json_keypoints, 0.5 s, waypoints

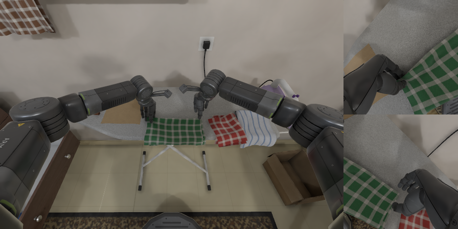R 554 -126 945, -25 -1 -97, 97 6 -25, 41, tips 15 19 125, 21 75 126, 4 75 125, -13 75 121, -28 77 109. L 548 100 901, -37 3 -93, -93 5 37, 0, tips 15 -39 124, 22 -53 126, 4 -54 125, -12 -47 122, -28 -51 109. Base. Head 0 49. Camera 72 0 1484, 66 0 -75, 0 -100 0
{"right": {"points": [583.6, -123.9, 1060.8, 524.4, -127.4, 952.2, 583.1, -123.9, 937.0], "thumb": [14.7, 19.0, 124.6], "index": [20.8, 74.8, 125.7], "middle": [4.2, 74.7, 125.1], "ring": [-12.8, 75.3, 121.4], "little": [-27.9, 77.2, 108.7]}, "left": {"points": [592.5, 96.8, 1012.7, 538.8, 100.4, 905.0, 557.4, 99.3, 897.6], "thumb": [15.2, -39.1, 124.0], "index": [21.8, -52.6, 126.1], "middle": [3.7, -53.8, 125.4], "ring": [-12.3, -46.6, 121.6], "little": [-27.7, -51.2, 108.8]}, "base": [0.0, 0.0, 0.000], "head": [0.000, 0.848]}

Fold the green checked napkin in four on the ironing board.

{"right": {"points": [529.5, -122.5, 1101.4, 498.2, -125.6, 981.6, 559.0, -118.9, 981.2], "thumb": [14.8, 18.7, 124.6], "index": [20.8, 74.9, 125.7], "middle": [4.3, 75.1, 125.4], "ring": [-12.7, 75.4, 121.3], "little": [-27.9, 77.4, 108.7]}, "left": {"points": [592.8, 97.0, 1012.8, 539.1, 100.6, 905.1, 557.7, 99.5, 897.7], "thumb": [16.0, -45.0, 121.7], "index": [20.1, -46.2, 123.8], "middle": [4.3, -51.5, 124.2], "ring": [-12.3, -47.0, 121.6], "little": [-27.8, -51.9, 109.5]}, "head": [0.000, 0.847]}
